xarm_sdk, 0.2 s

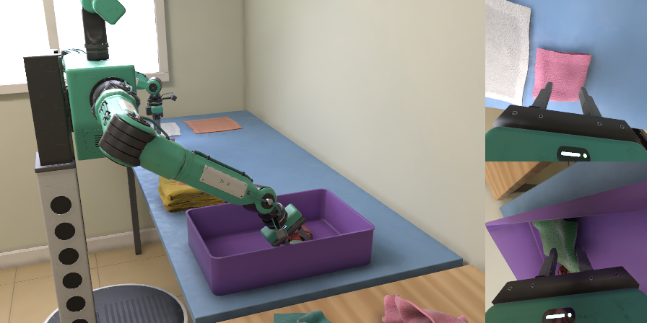R 492 -632 45, 61 -1 -79, -79 2 -61, 36. L 318 562 73, 0 1 -100, 0 -100 -1, 55. Base. Camera -58 -1732 740, 31 89 -34, 94 -33 -2
right.set_servo_cartesian([492.0, -631.7, 45.5, -142.2, 0.3, -91.0])
right.set_gripper_position(282)
left.set_servo_cartesian([317.7, 562.2, 73.1, -179.7, 0.2, 0.1])
left.set_gripper_position(422)
base.move(0.0, 0.0, 0.0)

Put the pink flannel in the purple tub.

right.set_servo_cartesian([477.6, -631.2, 54.0, -146.8, 0.4, -91.0])
left.set_servo_cartesian([317.7, 562.4, 73.0, -179.8, 0.2, 0.1])
base.move(0.0, -0.1, 0.0)
